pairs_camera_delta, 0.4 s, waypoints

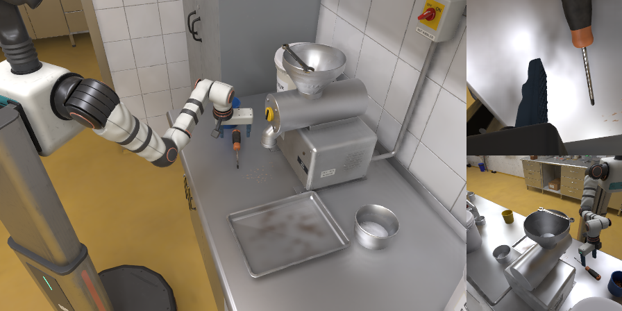R -35 -79 1346, 0 56 83, 100 -3 2, 82. Camera 1787, -1 -75 -66

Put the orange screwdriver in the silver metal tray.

position x=+18 y=+1 z=+49 rotation rx=-0.4 ry=+1.0 rz=+0.1 grip=-23
